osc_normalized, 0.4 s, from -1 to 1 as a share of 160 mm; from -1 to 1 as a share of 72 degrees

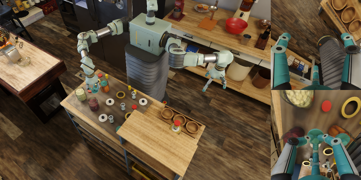R 571 -143 136, 0 0 -100, -96 27 0, 13, tips 0 -15 146, 12 7 146, -14 7 146. L 163 587 281, 0 0 -100, 96 -27 0, 142, tips 0 82 147, 71 -41 147, -71 -41 147. Base. Camera 1094 626 1221, -50 -36 -79, -57 82 -1

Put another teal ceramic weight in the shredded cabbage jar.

[0.148, -0.225, 0.158, -0.001, -0.001, -0.205, 1.00, 0.000, 0.000, 0.000, 0.000, 0.000, 0.000, 0.000, 0.000, 0.000, 0.000, 0.000, 0.000, 0.000, 0.000, 0.000, -1.00, 0.000, 0.000, 0.000, 0.000, 0.000, 0.000, 0.000, 0.000, 0.000, 0.000, 0.000, 0.000]
